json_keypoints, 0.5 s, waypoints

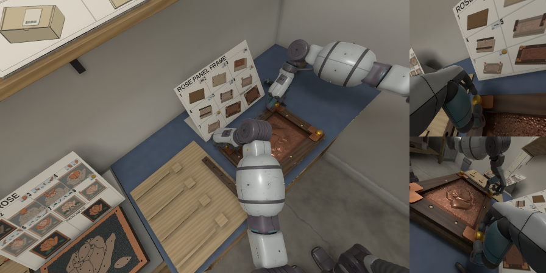R 753 -188 845, 0 6 -100, -15 99 6, 14, tips 24 34 133, 26 82 135, 9 54 93. L 709 139 847, 4 1 -100, -81 -59 -4, 14, tips 24 -34 133, 26 -83 135, 9 -54 92. Base. Camera 341 328 1607, 52 -16 -84, -52 -84 -16
{"right": {"points": [753.2, -195.3, 964.3, 755.7, -204.8, 843.5, 750.7, -171.6, 845.5], "thumb": [24.1, 34.2, 133.3], "index": [25.7, 82.3, 135.0], "middle": [9.0, 54.2, 92.9]}, "left": {"points": [703.8, 136.9, 967.1, 695.4, 128.5, 846.4, 722.9, 148.7, 848.0], "thumb": [23.6, -33.8, 132.6], "index": [25.8, -82.8, 135.2], "middle": [8.9, -54.1, 92.4]}, "base": [0.0, 0.0, 0.000]}

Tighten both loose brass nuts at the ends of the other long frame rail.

{"right": {"points": [753.4, -194.1, 965.7, 751.9, -201.3, 845.1, 757.0, -174.3, 846.6], "thumb": [24.6, 38.9, 132.3], "index": [26.8, 77.3, 133.8], "middle": [9.0, 53.7, 89.9]}, "left": {"points": [705.5, 137.2, 966.6, 697.3, 135.0, 846.1, 724.6, 143.6, 847.5], "thumb": [24.6, -38.1, 132.3], "index": [26.5, -77.3, 133.8], "middle": [8.9, -54.1, 89.9]}, "base": [0.2, 0.1, 0.000]}
